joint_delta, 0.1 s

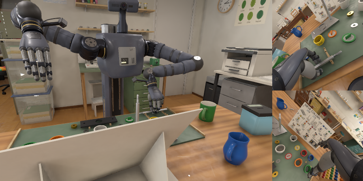R joints 43 121 -36 118 109 -53 10, 386 -473 300, 0 0 -100, 100 0 0, 96, tips 15 -12 123, 21 106 124, 4 106 125, -13 107 122, -28 104 102. L joints 76 27 -110 136 26 -90 105, 355 34 29, 0 0 -100, -98 20 0, 24, tips 15 -27 124, 24 -67 125, 7 -66 125, -10 -40 66, -22 -39 59. Torso joints 592. Base. Camera 977 -500 411, -79 53 -31, 55 84 2

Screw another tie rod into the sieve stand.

L499500500499499501500492t500496500i500505500m500504500r500500500l501500500 B500500500
